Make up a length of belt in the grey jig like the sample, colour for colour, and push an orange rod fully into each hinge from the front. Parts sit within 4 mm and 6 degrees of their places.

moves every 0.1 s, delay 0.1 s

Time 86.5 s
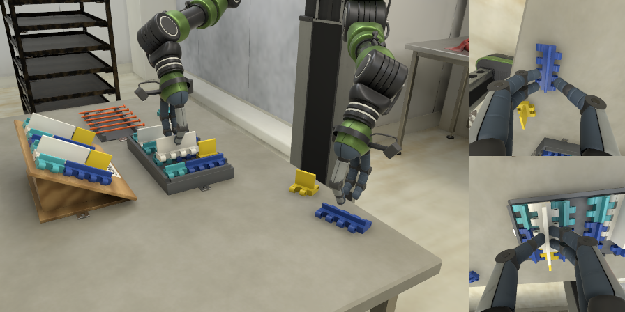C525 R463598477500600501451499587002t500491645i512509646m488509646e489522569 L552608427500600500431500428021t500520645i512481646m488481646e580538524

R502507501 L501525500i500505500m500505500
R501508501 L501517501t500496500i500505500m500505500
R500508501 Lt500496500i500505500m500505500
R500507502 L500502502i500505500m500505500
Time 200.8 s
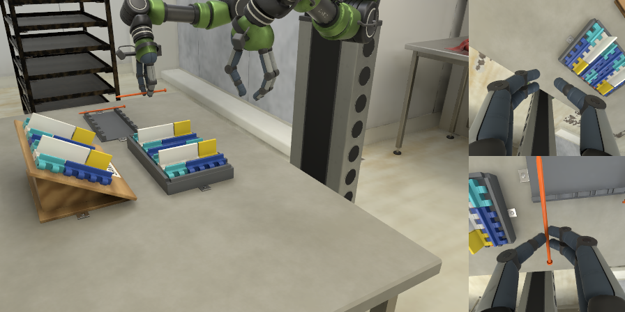C525 R437593553499600501451499587000t500491645i512509646m488509646e503538613 L506566465500600500412500548022t500520645i512481647m488481647e572537521

R573499455
R573500455
R573500454499500500500
R573500454
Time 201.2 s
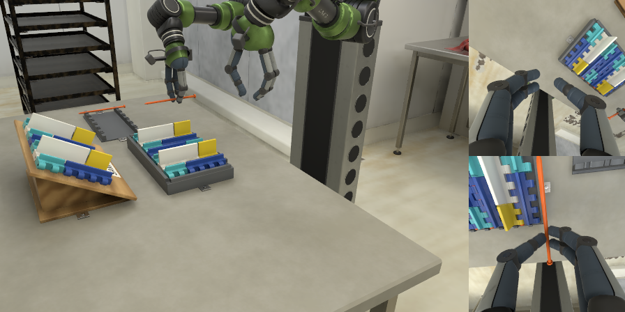C525 R464593536499600501451499587000t500491645i512509646m488509646e511538617 L506566465500600500412500548022t500520645i512481647m488481647e572537521

R573500454
R573501454
R572505454
R569516456
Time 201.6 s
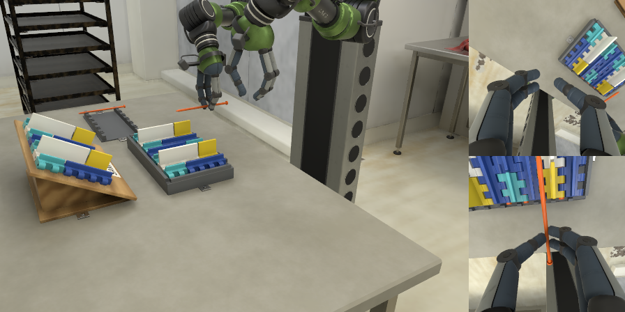C525 R484593522499600501451499587000t500491645i512509646m488509646e511538617 L506566465500600500412500548022t500520645i512481647m488481647e572537521

R563529460
R547542471
R531547481
R515540491
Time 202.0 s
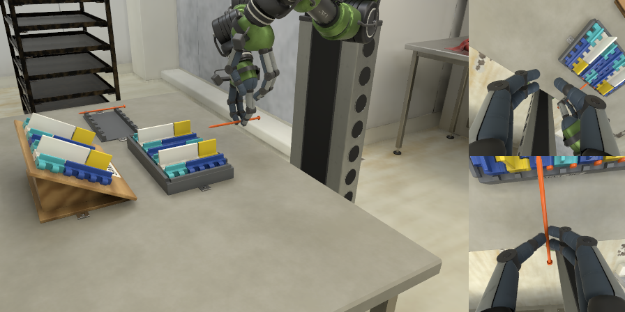C525 R505601509499600501451499587000t500491645i512509646m488509646e510538609 L506566465500600500412500548022t500520645i512481647m488481647e572537521

R506528497
R502515499
R501508501
hold
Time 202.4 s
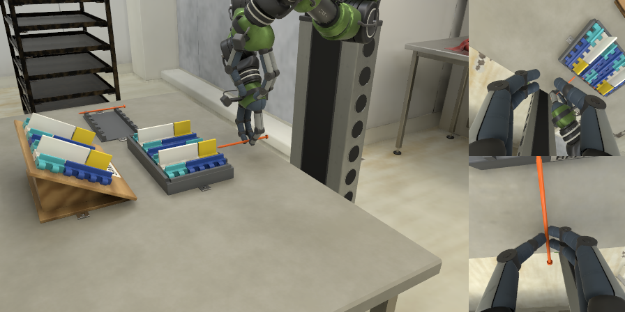C525 R509612506499600500451499587000t500492645i512509646m488509646e510538606 L506566465500600500412500548022t500520645i512481647m488481647e572537521

hold
R500501501
Rt500514494i500488495m500488495
hold
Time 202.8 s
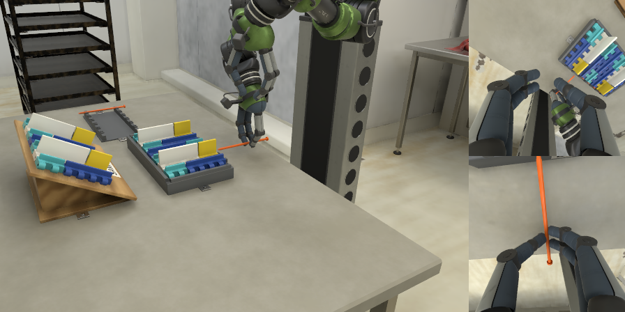C525 R509613506499600500451500587000t500492645i512509646m488509646e510538606 L506566465500600500412500548022t500520645i512481647m488481647e572537521

hold
R500499501
hold
hold
R500499502
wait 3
R497500500t500516492i500487494m500487494
R495501498t500517491i500486493m500485493
